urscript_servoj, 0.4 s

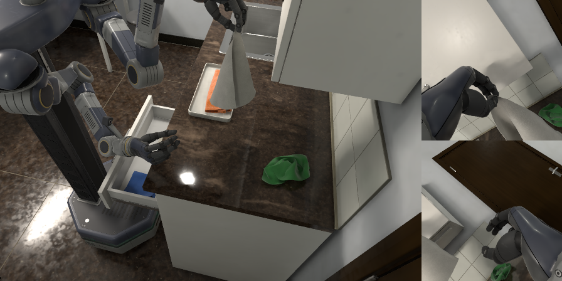R joints 80 -55 -43 116 106 -52 -56, 451 -153 1094, 83 49 26, 40 -85 33, 30, tips 15 24 125, 24 70 125, 6 70 126, -10 40 67, -21 39 59. L joints -39 83 14 90 -36 -94 -7, 577 39 1353, 57 -4 -82, -82 5 -58, 0, tips 15 -43 122, 23 -55 124, 6 -53 123, -10 -43 56, -22 -42 51. Torso joints 603. Base. Camera 658 -655 1761, -11 61 -79, 97 23 3
servoj([1.4033, -0.9605, -0.7441, 2.0161, 1.8441, -0.9146, -0.9738]) # right
rq_move(174) # right
set_thumb([0.015, 0.024, 0.125]) # right
set_index([0.024, 0.070, 0.125]) # right
set_middle([0.006, 0.070, 0.126]) # right
set_ring([-0.010, 0.040, 0.067]) # right
set_little([-0.021, 0.039, 0.059]) # right
servoj([-0.6793, 1.4417, 0.2424, 1.5778, -0.6278, -1.6398, -0.1247]) # left
rq_move(255) # left
set_thumb([0.015, -0.043, 0.122]) # left
set_index([0.023, -0.055, 0.124]) # left
set_middle([0.006, -0.053, 0.123]) # left
set_ring([-0.010, -0.043, 0.056]) # left
set_little([-0.022, -0.042, 0.051]) # left
set_torso([0.603])
set_base([0.000, 0.000, 0.0000])

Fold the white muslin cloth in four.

servoj([1.4032, -0.9611, -0.7444, 2.0161, 1.8439, -0.9146, -0.9746]) # right
rq_move(175) # right
set_index([0.024, 0.069, 0.125]) # right
set_ring([-0.010, 0.040, 0.066]) # right
set_little([-0.021, 0.039, 0.060]) # right
servoj([-0.7543, 1.4355, 0.1762, 1.5285, -0.6910, -1.6312, -0.0200]) # left
set_thumb([0.017, -0.052, 0.118]) # left
set_index([0.022, -0.049, 0.122]) # left
set_middle([0.005, -0.049, 0.121]) # left
set_little([-0.021, -0.041, 0.052]) # left
set_base([0.000, 0.000, 0.0003])
